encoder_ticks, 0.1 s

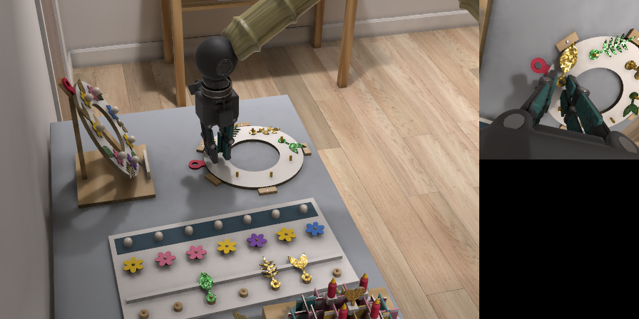R joints 132 39 29 96 122 60 91, 784 -346 45, 0 -1 -100, -86 -50 1, 17. Torso joints 499. Camera 617 842 961, 8 -78 -62, -99 -11 1
3548,2487,2376,3140,3441,2731,3080,17,499

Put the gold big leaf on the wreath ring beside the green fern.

3546,2488,2376,3141,3439,2729,3076,13,499
